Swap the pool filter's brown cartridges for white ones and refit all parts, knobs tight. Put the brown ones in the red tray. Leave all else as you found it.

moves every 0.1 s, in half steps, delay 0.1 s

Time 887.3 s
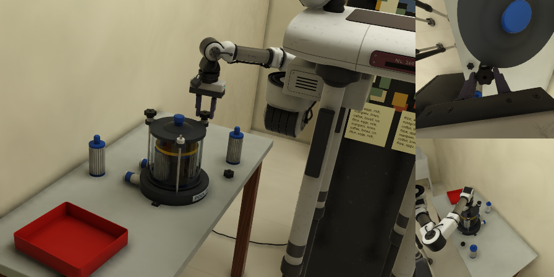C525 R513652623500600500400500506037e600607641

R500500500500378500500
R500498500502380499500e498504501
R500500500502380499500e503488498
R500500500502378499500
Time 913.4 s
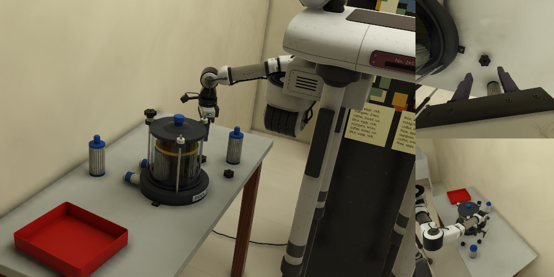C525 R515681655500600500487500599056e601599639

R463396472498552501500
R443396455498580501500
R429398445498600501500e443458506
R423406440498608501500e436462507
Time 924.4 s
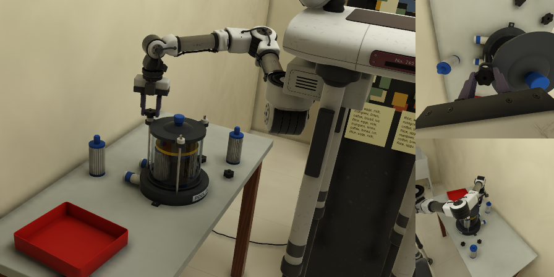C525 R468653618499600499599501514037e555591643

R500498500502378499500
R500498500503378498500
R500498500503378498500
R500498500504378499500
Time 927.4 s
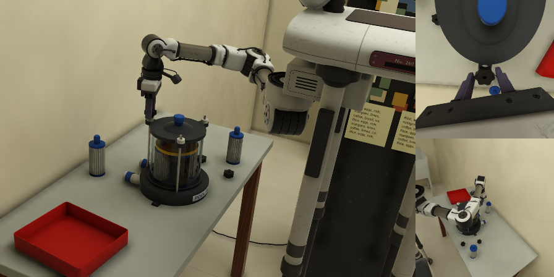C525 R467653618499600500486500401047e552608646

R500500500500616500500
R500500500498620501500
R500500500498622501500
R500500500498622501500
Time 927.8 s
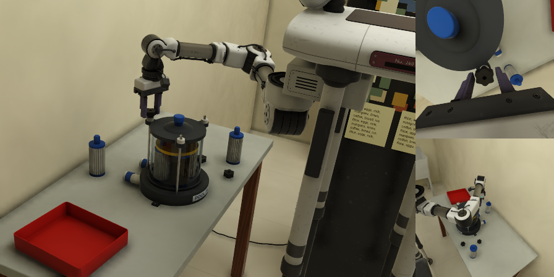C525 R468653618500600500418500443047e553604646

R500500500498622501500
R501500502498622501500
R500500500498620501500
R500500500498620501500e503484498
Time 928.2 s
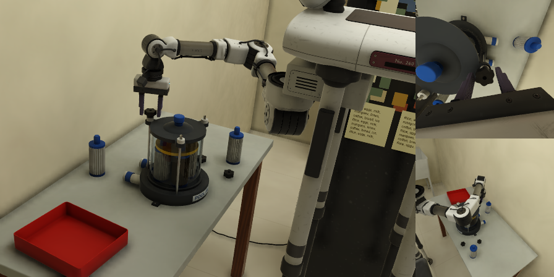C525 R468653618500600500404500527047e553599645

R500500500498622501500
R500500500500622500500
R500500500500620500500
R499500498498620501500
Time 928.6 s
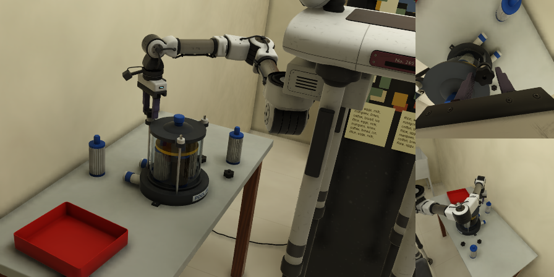C525 R468653618500600500459500591047e554595644

R500500500498622501500
R500498500498622501500
R500500500500622500500
R500500500500620500500e500490497
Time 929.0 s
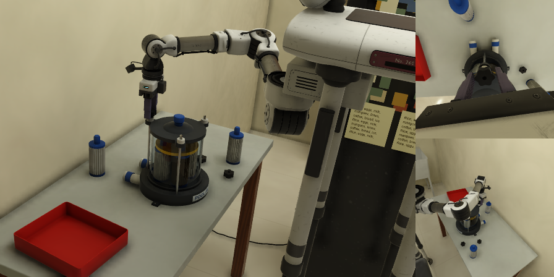C525 R468653618500600499544501590047e554588642

R500500500498620501500e501506502
R500500500500622503500
R500500500500622500500e500508503
R502498499500620500500
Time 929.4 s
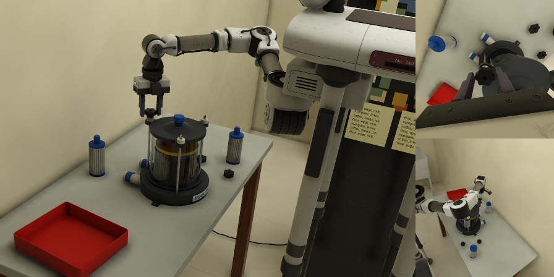C525 R468653618500600500597500524047e554588642

R500502500498620501500
R501500502498614501460e503474490
R500500500498574501460
R500500500500528500460
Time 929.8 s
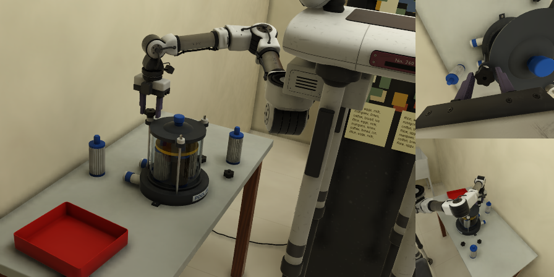C525 R468653617500600500584500445047e555585641

R500500500
R500500500500500500460
R500500500500500500490
R500500500500492500490
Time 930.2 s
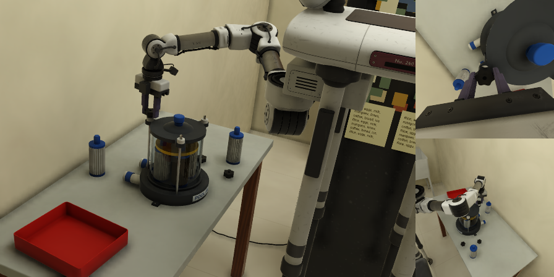C525 R468653618500600500581500441037e554585641

R500500500500452500490
R500500500502406499500
R500500500502384499500
R500500500502380499500
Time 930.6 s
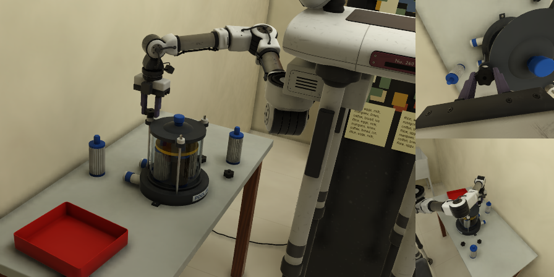C525 R468653618500600499598500481037e555589643

R500500500502378499500
R500500500503378498500
R500500500504378499500
R500500500504378499500e496532508
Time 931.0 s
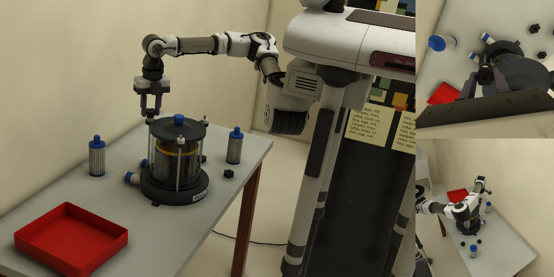C525 R468653618500600499577501563037e554595644

R500500500503378498500
R500500500503380498500
R500500500504380499500
R500500500504378499500
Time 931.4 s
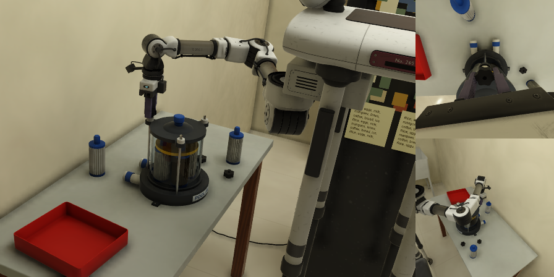C525 R468653617500600498501502600037e553601646

R500498500504378499500
R500498500504378499500
R500498500504378502500
R500498500504378502500
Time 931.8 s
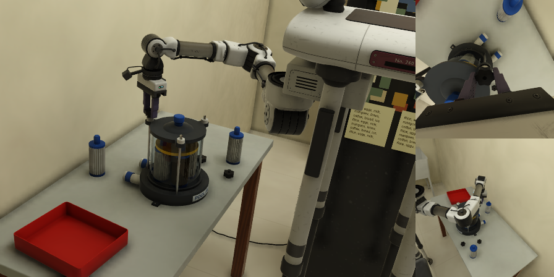C525 R468653617501600499424501565037e552605646

R500498500504380502500
R500498500504380502500
R500498500501378502500
R500498500501378502500e506496501
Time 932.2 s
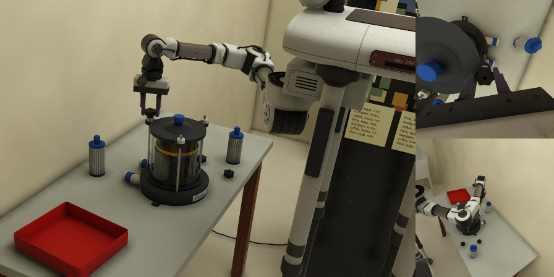C525 R468653617501600499401501483037e552608646

R500498500501378502500e504488499
R500498500501378502500
R500498500503378500500
R500498500503388500500
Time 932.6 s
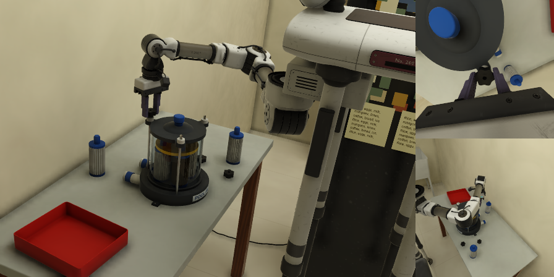C525 R468653617500600499450500413037e552608646

R500498500501428502500
R500498500501472502500
hold
hold
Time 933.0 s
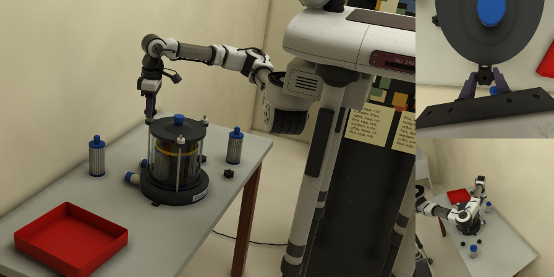C525 R468653617500600499491499400037e552609646

hold
hold
R500500500501500502510
hold
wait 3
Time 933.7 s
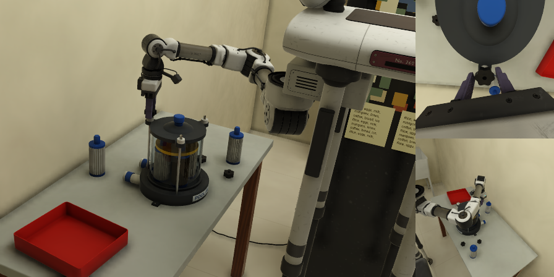C525 R468653617500600500491500400047e552609646

hold
R500500500500526500500
R500500500500572500500
R500500500500606500500
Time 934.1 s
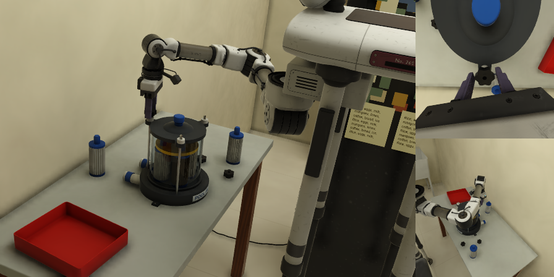C525 R468653617500600500468500405047e552608646

R500500500498618501500
R500500500498622501500
R501500502498622501500
R500500500498622501500
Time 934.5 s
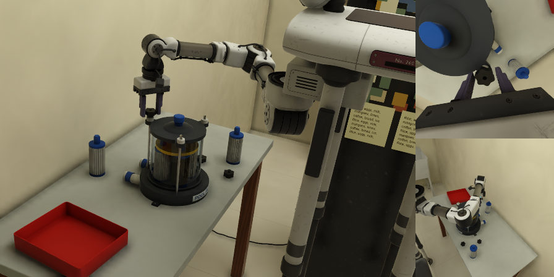C525 R468653618500600500407500463047e553604646

R500500500498620501500
R500500500498620501500
R500500500498622501500
R500498500498622501500
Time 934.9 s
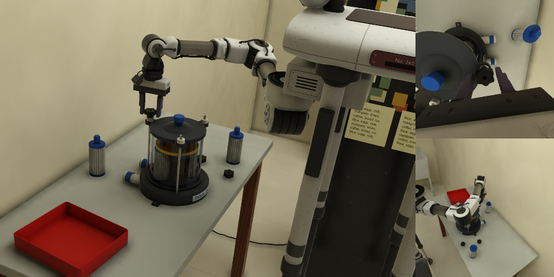C525 R468653618500600500412500547047e553599645

R500500500498620501500
R500500500500620500500
R500500500500622500500
R500500500498622501500
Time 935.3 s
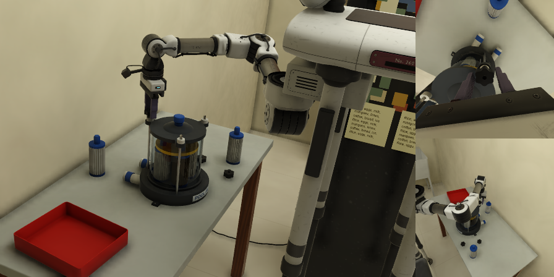C525 R468653618500600500480500598047e554593644

R500500500498620501500e503478493
R500500500498620501500
R499500498500622500500
R500498500500622500500e500498500
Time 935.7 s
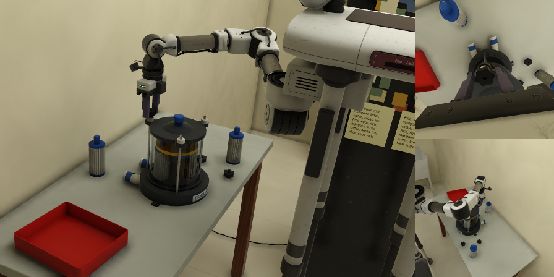C525 R468653618500600500562500578047e554588642

R500500500498620501500
R500502500498620501500e502496499
R500500500500622500500e498504501
R500498500500622500500
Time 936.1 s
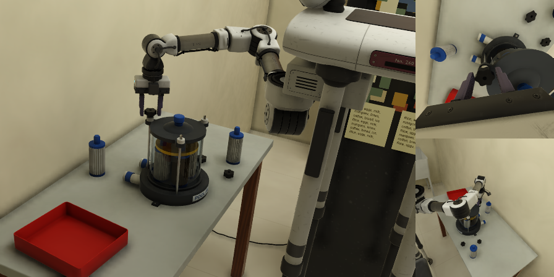C525 R468653617500600500600500503047e554588642

R500500500498622501500
R500500500498594501460e501478492
R500500500500548500460
R501500502500514500460
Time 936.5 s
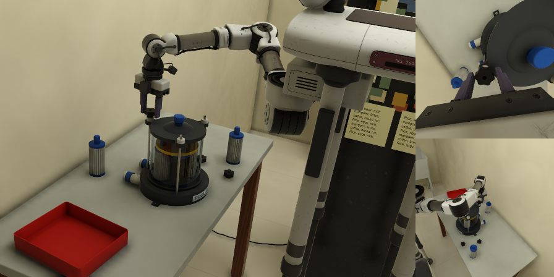C525 R468653617500600500581500442047e554585641

hold
hold
R500500500500500500463
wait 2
R500500500500472500500
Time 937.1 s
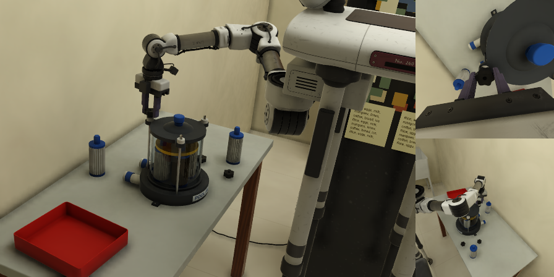C525 R468653618500600500581500441037e555585641

R500500500502426499500
R500500500502392499500
R499500498502382499500
R500500500502380499500
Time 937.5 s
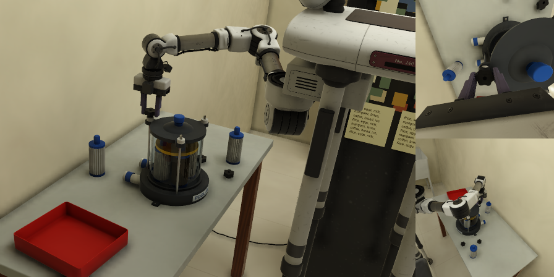C525 R468653618500600499600500493037e554590643

R502500499502378499500
R502500499503378500500
R502500499504378499500
R502500499504378499500e495528506
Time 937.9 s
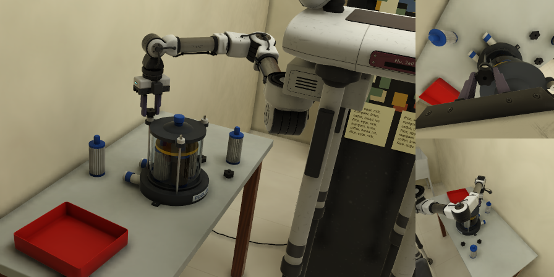C525 R467653618500600499570501572037e554596645

R502500499502378499500
R502500499503378498500
R503500500504378499500
R503500500504378499500
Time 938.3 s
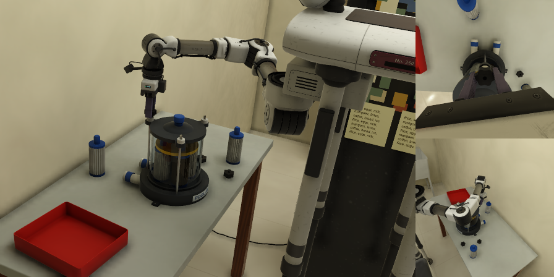C525 R467653617500600499489501599037e553602646

R503500500504380499500
R501500502504380499500
R501500502506378501500
R501500502504378502500
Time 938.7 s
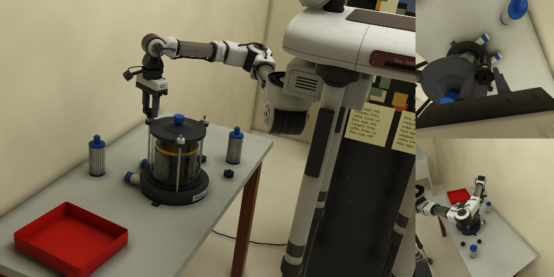C525 R468653617500600498417501556037e552605646

R501500502504378502500
R501500502504378502500e496518501
R501500502504378502500e503500500
R500500503503380500500e504484499
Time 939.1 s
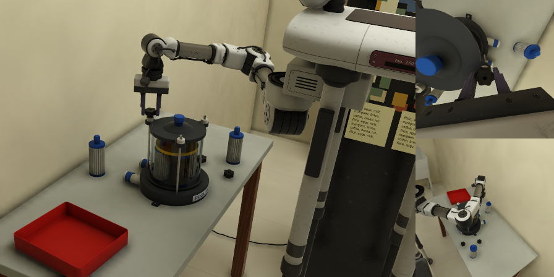C525 R468653617501600499404500472037e552608646

R500500503503380500500
R498500501503378500500
R498500501503378500500
R498500501501406502500
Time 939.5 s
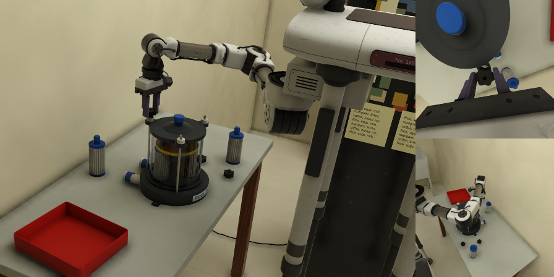C525 R468653617501600499460499408037e552608646

R498500501501452502500
hold
R498500501501498502500
hold
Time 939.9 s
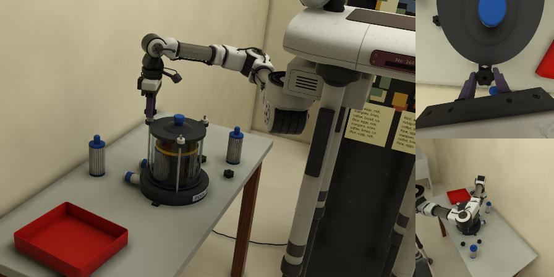C525 R468653617501600499492499400037e552609646

hold
R498500501501500502510
hold
hold
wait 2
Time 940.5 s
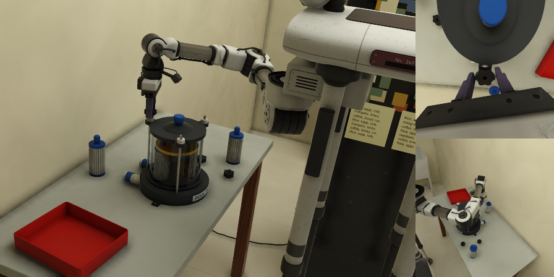C525 R468653618500600499492499400047e552609646

hold
R502500499500526500500
R500500500500574500500
R500500500500608500500
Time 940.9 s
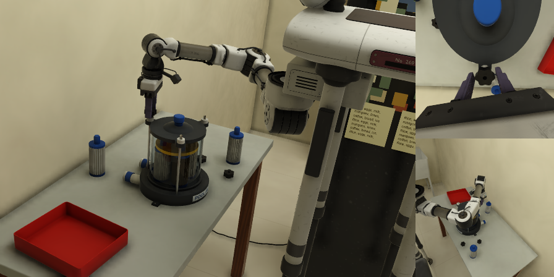C525 R468653618500600500469500405047e552608646

R500500500498620501500
R500500500498622501500
R500500500498622501500
R500500500498620501500
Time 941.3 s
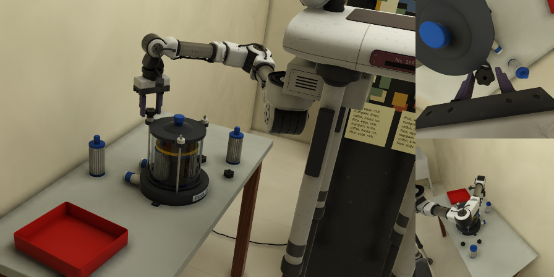C525 R468652618500600500407500463047e553604646

R500500500498620501500
R500500500500622500500
R500500500498622501500
R500500500498620501500
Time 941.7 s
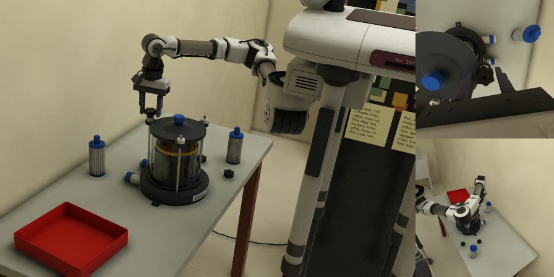C525 R468652618500600500412500547047e553599645

R502500499498620501500
R502500499500622500500e501478494
R500500500500622500500
R500500500498622501500
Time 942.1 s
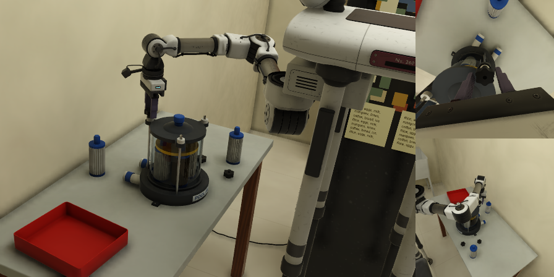C525 R468653618500600500480500598047e554594644

R500500500500622503500
R500500500500620500500
R500500500498620501500
R500498500498622501500e502496499
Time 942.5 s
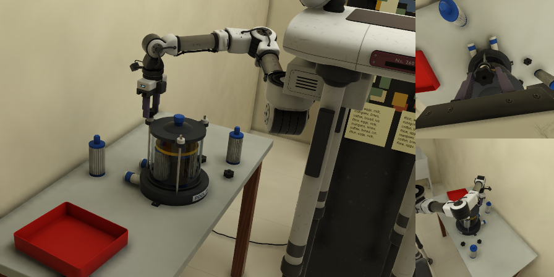C525 R468653617500600500562500578047e554588642

R500500500498622501500e501506502
R500500500498620501500e500500500
R500500500500620500500e498504501
R500500500500622500500
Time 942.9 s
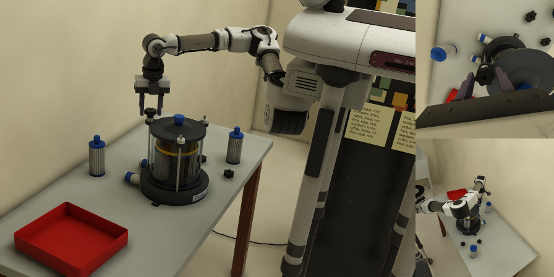C525 R468652617500600500600500503047e555588642

R500502500498622501500
R500500500498596501460e501476492
R500498500500548500460
R500500500500514500460
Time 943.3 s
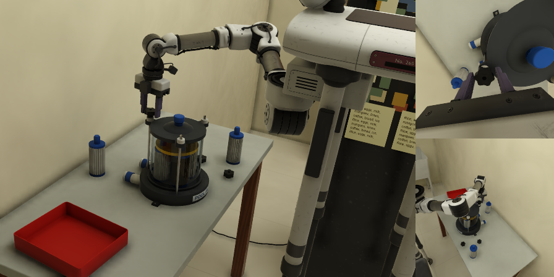C525 R468652617500600500581500441039e555585641

R500500500500502500461
hold
hold
R502500499500472500500
R502500499500426500500
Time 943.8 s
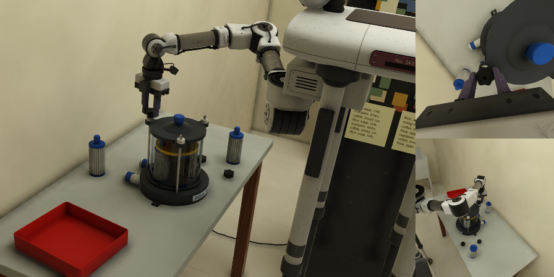C525 R468652618500600500581500442037e555585641

R502500499502392499500
R502500499502380499500
R502500499502378499500
R502500499502376499500e494534509
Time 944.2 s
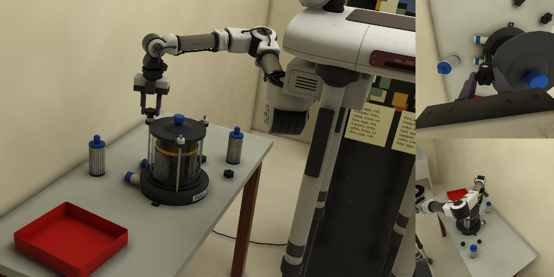C525 R468652618499600499599501513037e554591643

R502500499502376499500
R502500499503376498500
R502500499504378499500
R502500499504378499500
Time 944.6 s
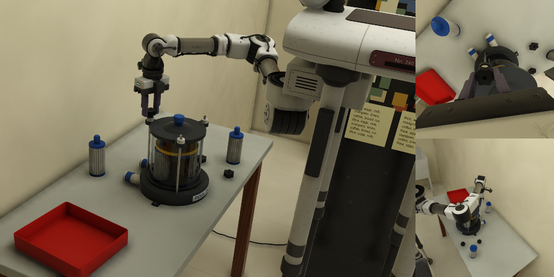C525 R468652618500600499553501585037e554597645

R502500499503376498500
R502500499503376498500
R502500499504378499500
R503500500504378499500e495526503
